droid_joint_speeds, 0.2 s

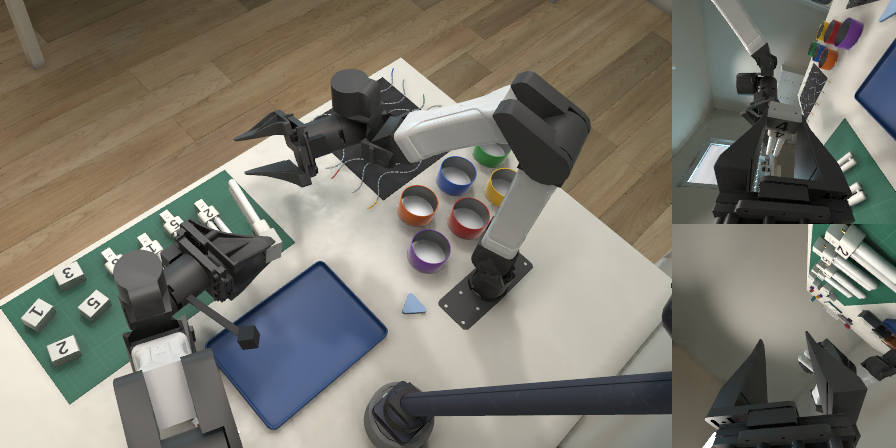R joints 17 3 135 -35 38 -61, 449 -67 159, 34 93 -14, -63 12 -77, 54. L joints 21 0 149 -54 25 89, 282 32 181, 7 -100 -3, -5 3 -100, 39. Camera -43 332 965, 32 -44 -84, -68 -73 12

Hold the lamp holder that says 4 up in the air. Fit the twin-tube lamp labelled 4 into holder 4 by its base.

[-0.18, 0.16, -0.63, 1.00, 0.33, 0.48, 0.27, 0.44, -0.16, -0.40, 1.36, 0.70, -0.99, 0.61]
